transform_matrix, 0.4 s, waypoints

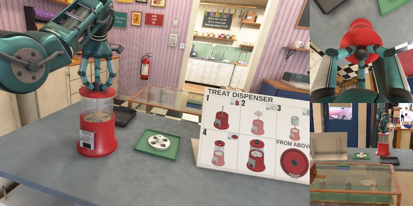R 646 66 246, 0 -1 -100, -78 -62 1, 30, tips 0 -23 151, 21 12 152, -20 11 151. Base. Camera 184 -288 410, 90 28 -35, 34 -93 12
matrix: 0.624 -0.782 -0.002 0.646 -0.782 -0.624 -0.009 0.066 0.005 0.007 -1.000 0.246; gripper: 0.030; thumb: 0.000 -0.023 0.151; index: 0.021 0.012 0.152; middle: -0.020 0.011 0.151
base: 0.000 0.000 0.000

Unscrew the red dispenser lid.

matrix: 0.997 -0.073 -0.003 0.645 -0.073 -0.997 -0.006 0.065 -0.003 0.007 -1.000 0.245; gripper: 0.015; thumb: 0.000 -0.011 0.146; index: 0.004 0.002 0.144; middle: -0.004 0.002 0.143
